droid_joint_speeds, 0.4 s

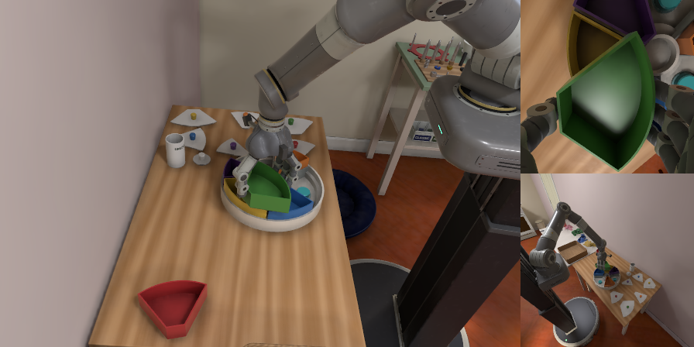R joints -48 59 -47 116 61 48 78, 521 61 132, 0 0 -100, -76 -65 -1, 104, tips 0 -66 176, 30 58 178, 0 62 178, -30 58 178. Torso joints 917. Camera 493 829 812, 4 -76 -65, -99 -13 9

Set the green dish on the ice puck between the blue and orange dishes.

[0.17, -0.09, -0.08, 0.60, 0.57, -0.09, 0.05, 0.41, 0.000, 0.000, 0.000, 0.000, 0.000, 0.000, 0.000, 0.000, 0.000, 0.000, 0.000, 0.000, -0.003]
